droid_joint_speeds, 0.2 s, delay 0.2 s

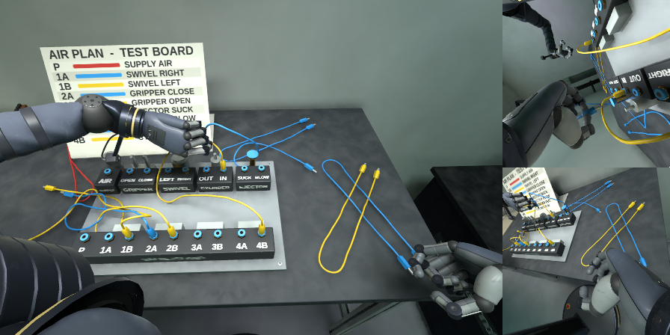R joints 27 74 -34 128 114 -59 34, 328 -150 126, -60 61 -52, 80 48 -35, 13, tips 17 27 107, 18 67 107, 6 43 75, -10 40 66, -21 39 59. L joints 107 99 -120 117 -26 41 21, 455 308 149, 85 -34 -40, 38 92 2, 0, tips 18 -35 106, 19 -56 109, 7 -45 63, -10 -43 56, -22 -42 51. Torso joints 680. Base. Head 26 49. Camera 119 34 526, 59 29 -75, 44 -90 0

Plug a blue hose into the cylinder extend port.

[0.01, -0.01, 0.00, 0.00, -0.01, 0.00, 0.01, 0.87, 0.000, 0.000, 0.000, 0.000, 0.000, 0.000, 0.000, 0.000, 0.000, 0.000, 0.000, 0.000, 0.000, 0.000, 0.000, -0.08, -0.11, -0.21, -0.10, 0.30, -0.07, -0.46, 1.00, 0.000, 0.000, 0.000, 0.000, 0.000, 0.000, 0.000, 0.000, 0.000, 0.000, 0.000, 0.000, 0.000, 0.000, 0.000, 0.000, 0.000, 0.000, 0.00, 0.00, 0.00]
